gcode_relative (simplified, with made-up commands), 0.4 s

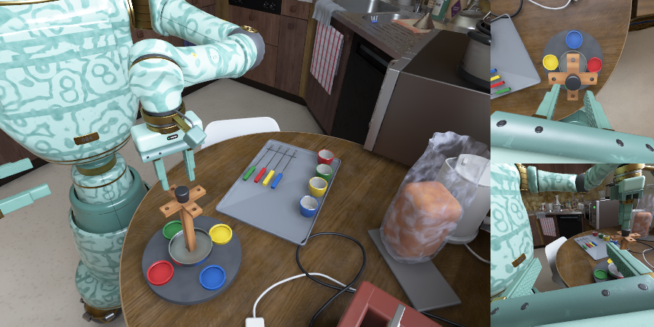R 376 -107 262, -22 97 -7, 97 22 11, 110. L 505 125 252, 4 1 -100, -2 -100 -1, 41. Base. Camera 938 8 648, -65 41 -64, 52 85 1

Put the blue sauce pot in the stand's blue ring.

T2 G91 G1 X-48.5 Y39.6 Z7.4 A1.1 B-7.5 C3.6 S41.2
